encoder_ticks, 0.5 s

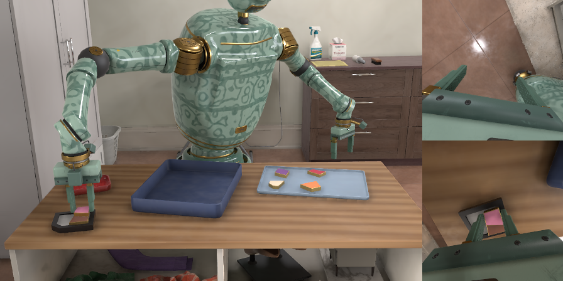R joints 87 102 -99 70 129 -73 -158, 298 -714 673, 0 0 -100, 62 78 0, 36. L joints -30 55 17 113 73 -77 33, 286 491 512, 2 0 -100, 0 -100 0, 110. Torso joints 113. Camera 1398 -1224 1216, -72 63 -30, 67 75 -3
3042,3208,916,2848,3511,1219,248,36,1706,2677,2242,3333,2874,1171,2422,110,113

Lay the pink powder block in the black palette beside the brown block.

3037,3196,906,2836,3513,1231,247,34,1706,2677,2242,3332,2874,1171,2422,110,113
